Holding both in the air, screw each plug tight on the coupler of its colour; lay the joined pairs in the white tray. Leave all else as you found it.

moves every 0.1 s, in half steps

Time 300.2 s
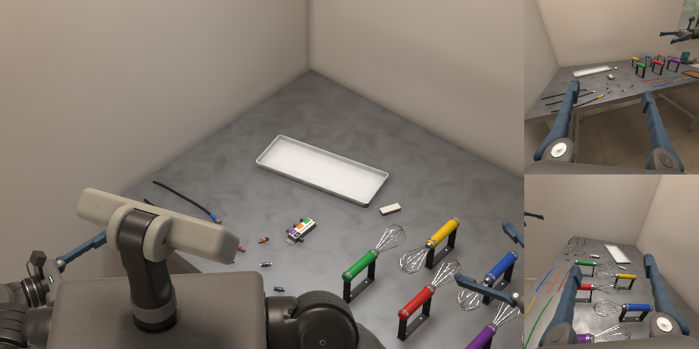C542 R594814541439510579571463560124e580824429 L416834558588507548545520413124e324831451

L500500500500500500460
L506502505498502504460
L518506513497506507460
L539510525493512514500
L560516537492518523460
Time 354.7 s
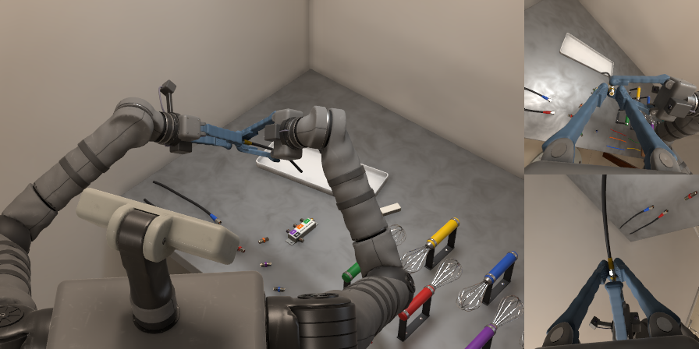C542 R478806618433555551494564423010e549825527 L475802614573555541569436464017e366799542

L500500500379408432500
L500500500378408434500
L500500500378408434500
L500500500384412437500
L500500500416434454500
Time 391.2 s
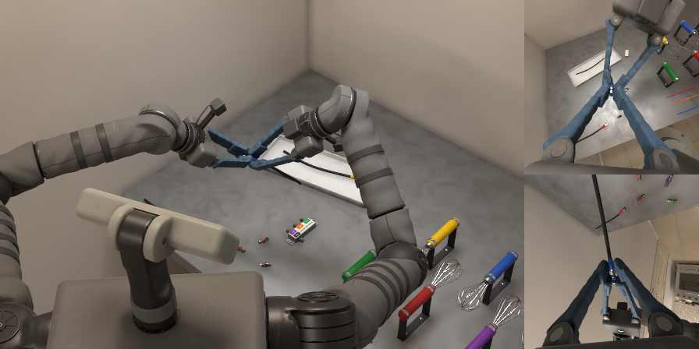C542 R484811607423563512517539410010e555814532 L481806604562567541533525409008e363768546

L500500500494494495500e498494499
L500500500471470482500
L500500500443438462500
L500500500418412448500
L500500500406398441500
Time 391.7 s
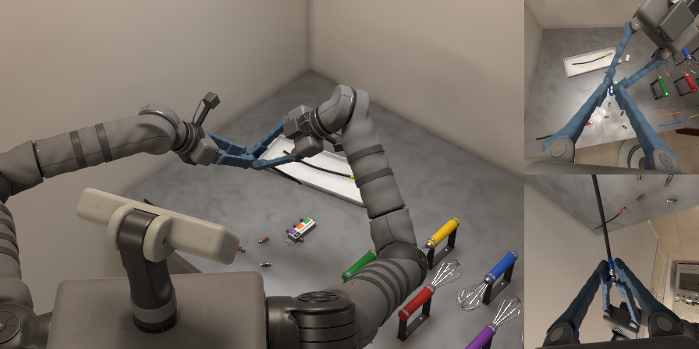C542 R484811607423563512517539409010e555814532 L481806604562567541556497418017e363767546

L500500500402394436500
L500500500400392435500
L500500500398392435500
L500500500398392435500e500492500
L500500500398390435500
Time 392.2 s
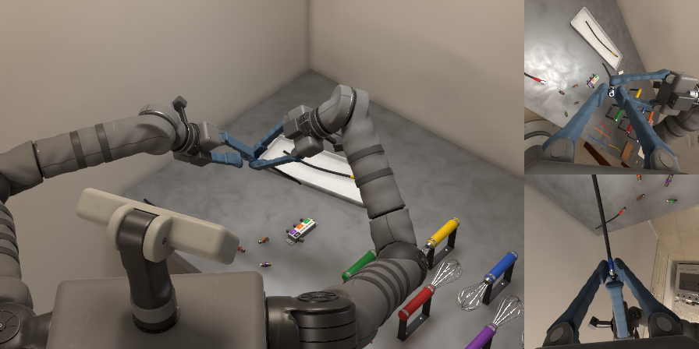C542 R484811607423563512517539409010e555814532 L481806604562567541575434494017e363767546

L500500500398390435500
L500500500398390435500
L500500500396392434500
L500500500398392435500
L500500500398392435500
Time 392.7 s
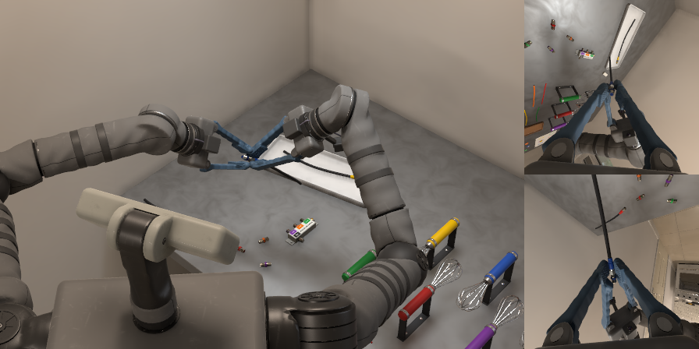C542 R484811607423563512517539409010e555814532 L481806604562567541514439578017e363766545

L500500500398390435500
L500500500398390435500e500492500
L500500500398390435500e500490500
L500500500398392435500e500490500
L500500500396392434500
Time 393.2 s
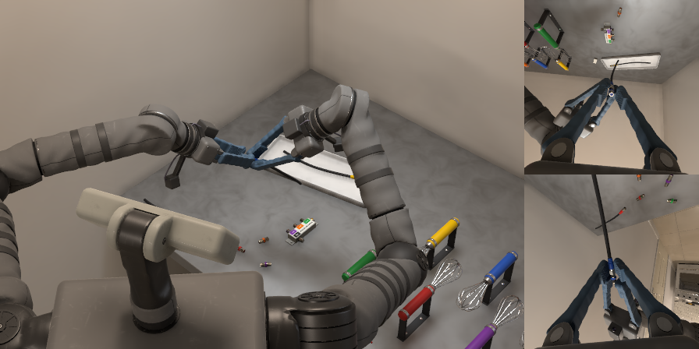C542 R484811607423563512517539409010e555814532 L481806604562567541438510578017e363765545

L500500500396392434500
L500500500396390434500
L500500500398390435500
L500500500398390435500
L501500498398392435500
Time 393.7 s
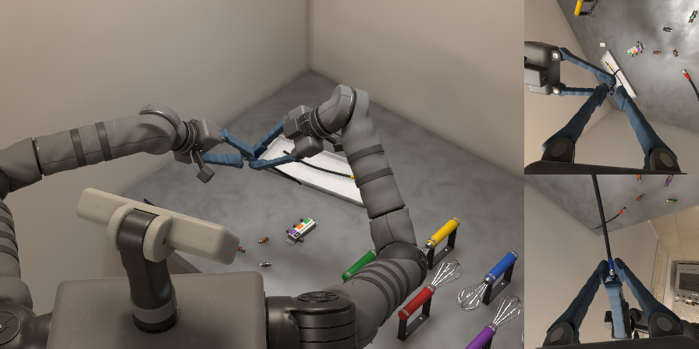C542 R484811607423563512517539409010e555814532 L481806604562567541429570494017e363764545

L500500500398392435500
L500500500400394435500e498492499
L500500500422418450500
L500500500453448469500
hold
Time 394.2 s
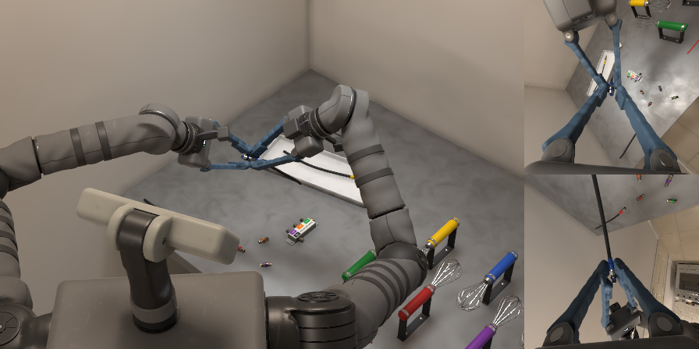C542 R484811607423563512517539409010e555814532 L481806604562567540483562423017e363763545

hold
hold
hold
hold
L500500500502504501483
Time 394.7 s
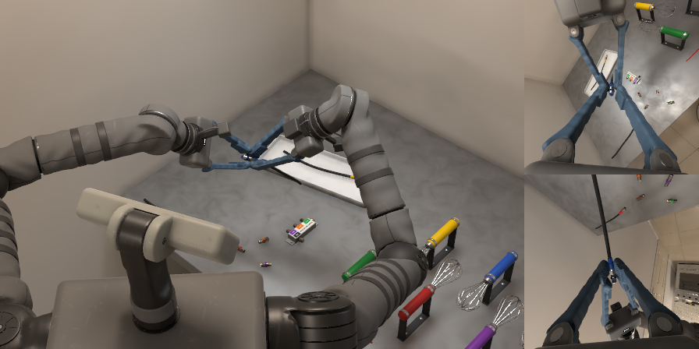C542 R484811607423563512517539409010e555814532 L481806604562567541488560421017e363763545

L500500500508510506500
L500500500534538522500
L500500500563566540500
L500500500585590555500
L500500500595602562500
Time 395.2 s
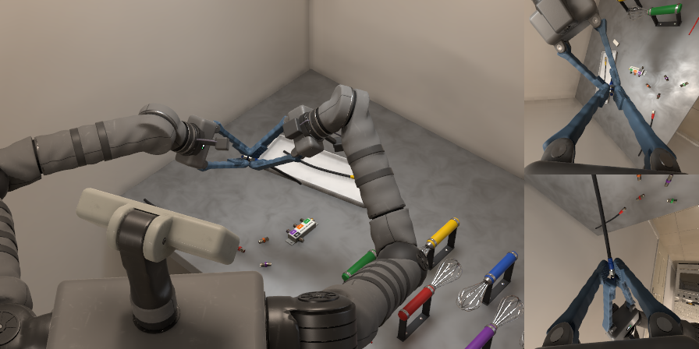C542 R484811607423563512517539409010e555814532 L481806604562567541458572445008e363764545

L500500500600608565500
L500500500602610565500
L500500500602610565500
L500500500602608565500e500500500
L500500500602608565500e500498500
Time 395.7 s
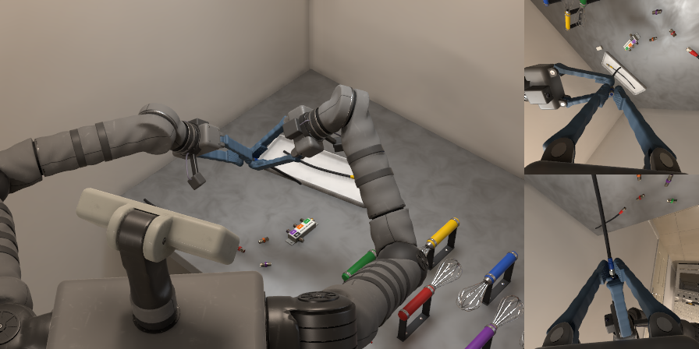C542 R484811607423563512517539409010e555814532 L481806604562567540422549538008e363765545

L500500500602608565500e500498500
L500500500602610565500
L500500500602610565500
L500500500602610565500
L500500500602608565500
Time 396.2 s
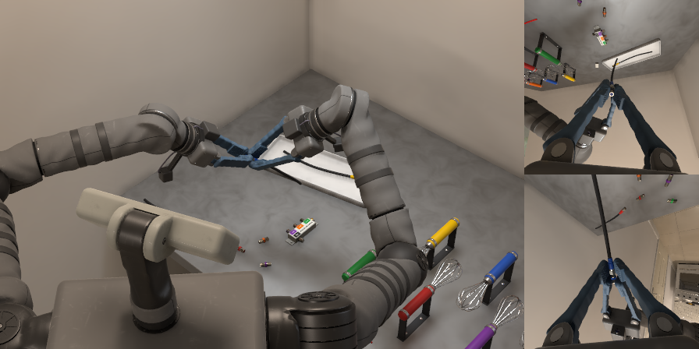C542 R484811607423563512517539409010e555814532 L481806604562567540469474591008e363765546

L500500500604608566500
L500500500604608566500
L500500500602610565500e498498499
L500500500602610565500e498498499
L500500500602610565500e498498499
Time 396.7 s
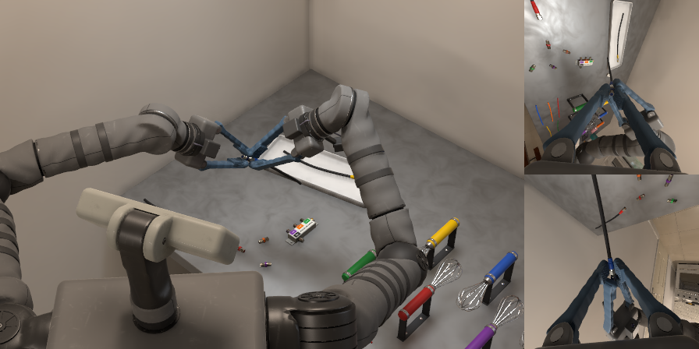C542 R484811607423563512517539409010e555814532 L481806604562567540549426547008e363766546

L500500500603610564500e498502499
L500500500603610564500
L500500500602608565500
L500500500602608565500
L500500500602608565500
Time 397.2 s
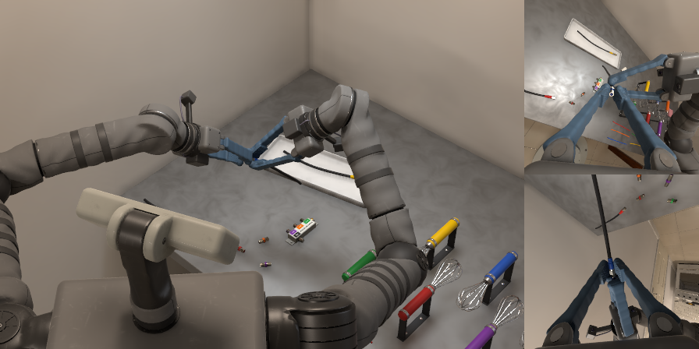C542 R484811607423563512517539409010e555814532 L481806604562567541577458452008e363766546

L500500500602610565500
L500500500597604561500
L500500500572578545500
L500500500543546527500
hold
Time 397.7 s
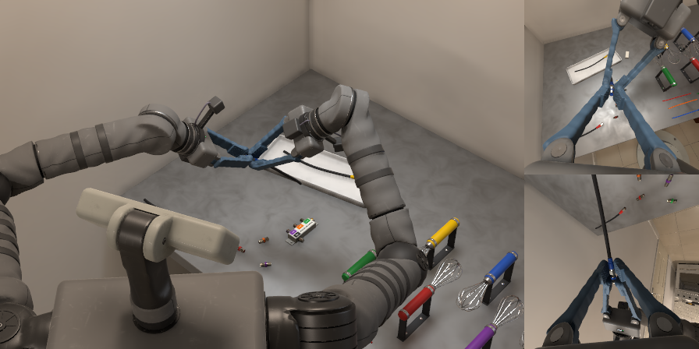C542 R484811607423563512517539409010e555814532 L481806604562567541536521409008e363767546

hold
hold
hold
L500500500498498499510
L500500500490490493509
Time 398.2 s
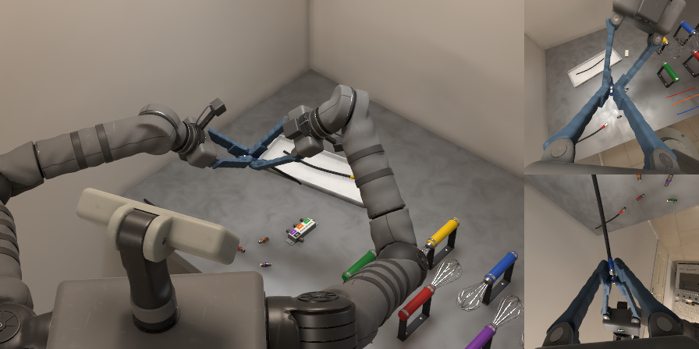C542 R484811607423563512517539409010e555814532 L481806604562567541533524409008e363768546

L500500500466462478500
L500500500437432460500e500492500
L500500500415410447500e500490500
L500500500403398439500
L500500500400394435500
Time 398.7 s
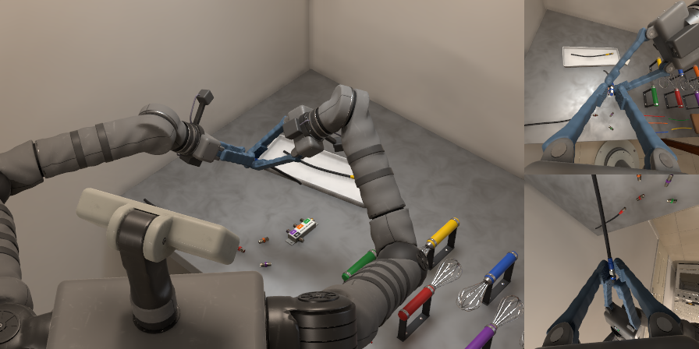C542 R484811607423563512517539409010e555814532 L481806604562567540568479430017e363766546

L500500500398392435500
L500500500398390435500
L500500500398390435500
L500500500398390435500
L500500500398392435500
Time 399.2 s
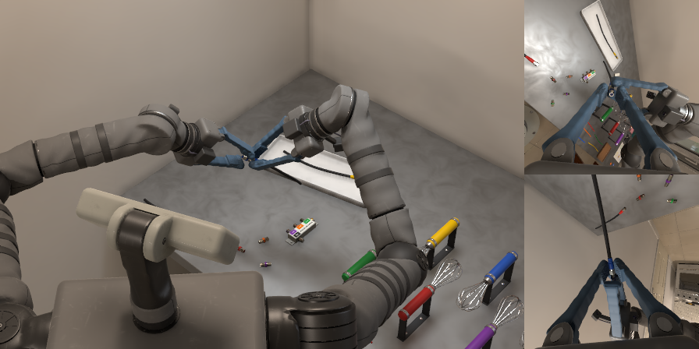C542 R484811607423563512517539409010e555814532 L481806604562567541566427519017e363766546

L500500500398392435500e500492500
L500500500398392435500
L500500500397392436500
L500500500397392436500
L500500500398390435500
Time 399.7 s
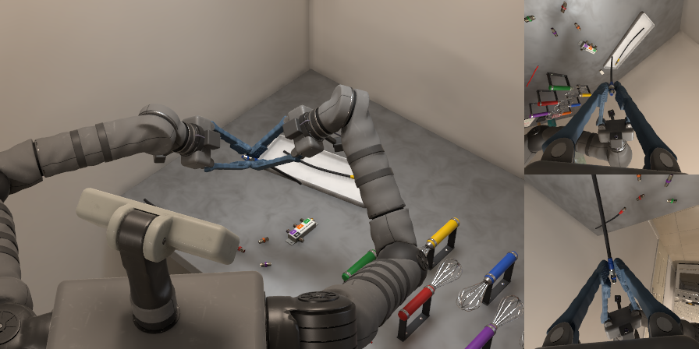C542 R484811607423563512517539409010e555814532 L481806604562567541494452588017e363765546

L500500500398390435500
L501500498398390435500
L500500500396392434500
L500500500396392434500
L500500500398390435500e500492500
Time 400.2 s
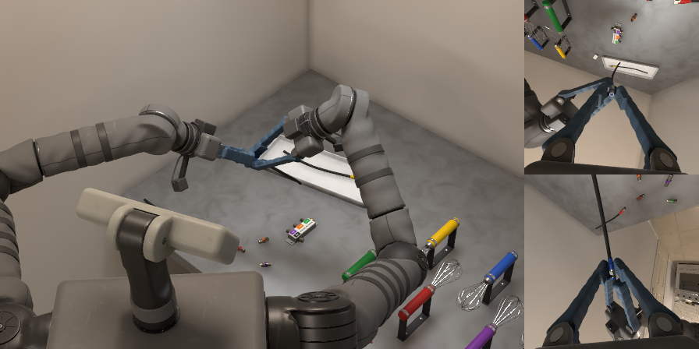C542 R484811607423563512517539409010e555814532 L481806604562567541428529563017e363765546

L500500500398390435500e500488500
L500500500398390435500
L500500500398392435500
L500500500398392435500
L500500500398392435500
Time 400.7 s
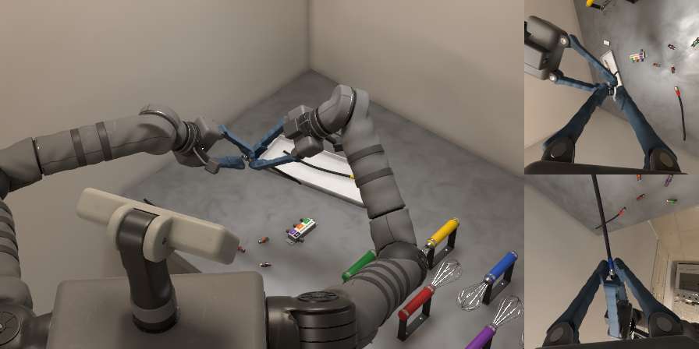C542 R484811607423563512517539409010e555814532 L481806604562567541439574471017e363764545

L500500500404396437500
L500500500429422454500
L500500500457454473500
hold
hold
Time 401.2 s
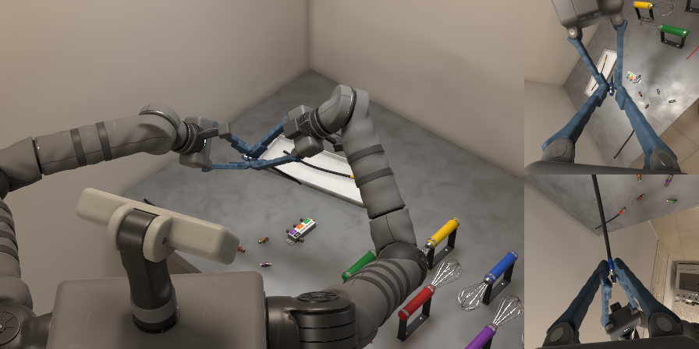C542 R484811607423563512517539409010e555814532 L481806604562567541487560421017e363764545

hold
hold
hold
L500500500502502501483
L500500500509510504500
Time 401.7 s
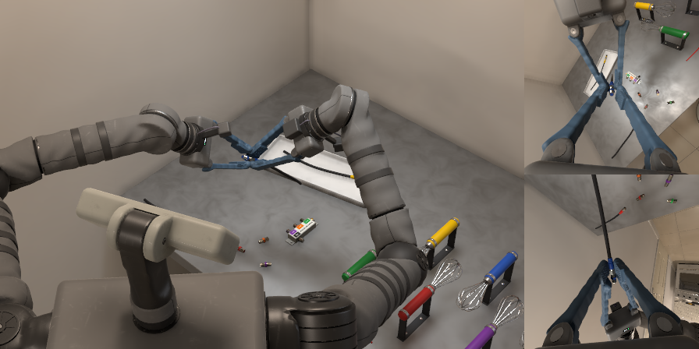C542 R484811607423563512517539409010e555814532 L481806604562567541487560421017e363764545

L500500500535538521500
L500500500563568540500
L500500500585590555500e500498500
L500500500596602563500e500498500
L500500500600606565500e500498500
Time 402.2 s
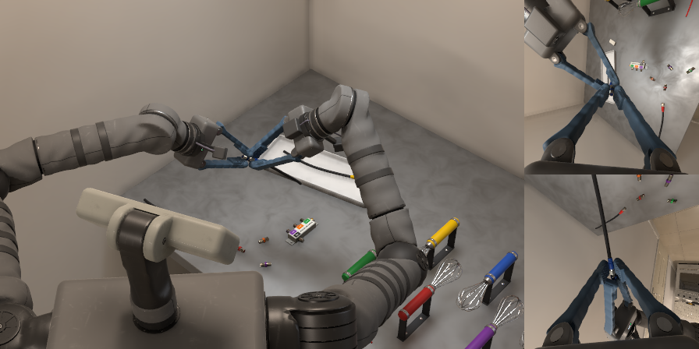C542 R484811607423563512517539409010e555814532 L481806604562567541445574461008e363764545

L500500500602610565500e500502500
L500500500602610565500e500504500
L500500500602610565500e500504500
L500500500602608565500e500504500
L500500500602608565500e500502500
